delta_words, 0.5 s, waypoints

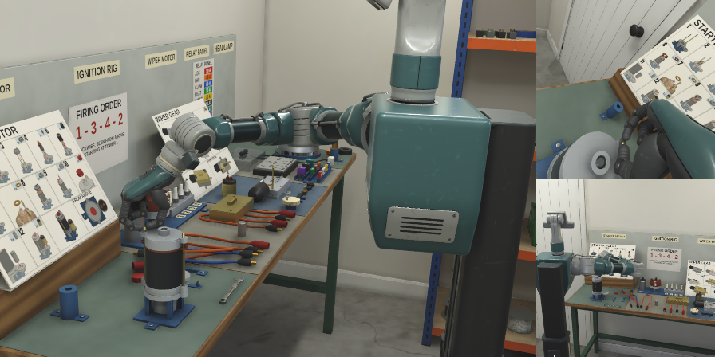R -238 479 1212, 0 100 0, -97 0 -26, 1, tips 18 33 107, 21 54 108, 7 45 63, -10 43 56, -22 42 52. Base. Camera 656, 1 28 96, 100 -4 0

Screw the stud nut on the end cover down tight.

R left 1 down 2 near 1 tipaway 0 open 9t500494500i500508500m500499506r500499505l500498502 B500500500
